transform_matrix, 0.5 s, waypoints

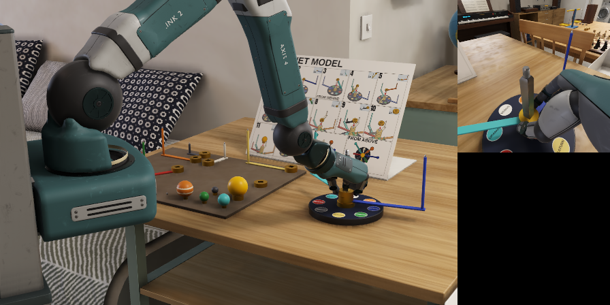R 627 115 872, 32 55 -77, 83 -56 -6, 15, tips 16 26 125, 15 67 126, 6 44 63. Base. Camera -169 -1032 1372, 40 87 -29, 91 -42 -3
matrix: 0.465 0.826 0.318 0.627 0.619 -0.560 0.551 0.115 0.633 -0.060 -0.772 0.872; gripper: 0.015; thumb: 0.016 0.026 0.125; index: 0.015 0.067 0.126; middle: 0.006 0.044 0.063
base: 0.000 0.000 0.000

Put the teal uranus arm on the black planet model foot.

matrix: 0.452 0.838 0.306 0.626 0.643 -0.544 0.540 0.115 0.619 -0.048 -0.784 0.872; gripper: 0.020; thumb: 0.016 0.021 0.125; index: 0.015 0.072 0.126; middle: 0.006 0.044 0.064
base: 0.000 0.000 0.001
